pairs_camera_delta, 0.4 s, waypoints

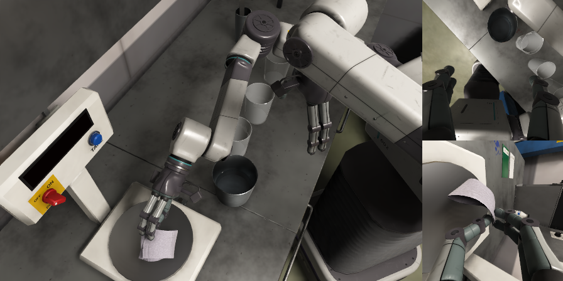R -140 207 750, -39 92 -3, -21 -13 -97, 1, tips 0 -9 144, 12 10 146, -12 8 145. L 182 -46 679, 0 57 82, -34 -77 54, 126, tips 0 75 145, 12 -74 147, -12 -74 147. Camera 854, 0 -57 -82

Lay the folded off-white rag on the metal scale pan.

R: position x=-1 y=+3 z=+23 rotation rx=-0.4 ry=+0.1 rz=-0.2 grip=-1 thumb thumb_x=+0 thumb_y=+5 thumb_z=-2 index index_x=+0 index_y=-5 index_z=-2 middle middle_x=+0 middle_y=-4 middle_z=-1 | L: position x=+0 y=+0 z=+1 rotation rx=+0.0 ry=-0.1 rz=+0.0
